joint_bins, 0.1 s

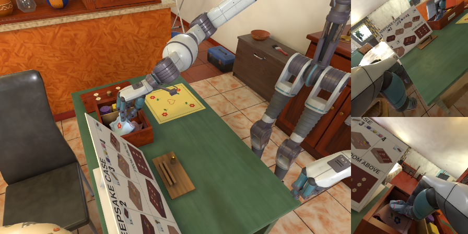R joints 43 39 -45 90 -3 -52 64, 831 -288 97, 40 -8 -91, 89 -19 41, 0, tips 21 45 153, 25 64 155, 9 56 79. L joints 10 48 -10 118 44 -65 7, 552 327 105, -1 0 -100, -94 35 1, 33, tips 21 -21 153, 22 -95 155, 9 -54 93. Torso joints 553. Base. Camera 1061 368 695, -44 -60 -67, -81 59 0

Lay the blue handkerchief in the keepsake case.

128 128 128 128 128 128 128 12 128 117 129 126 142 130 128 129 131 128 128 128 128 128 128 128 70 128 128 128 128 128 128 128 128 128 128 128 128 128
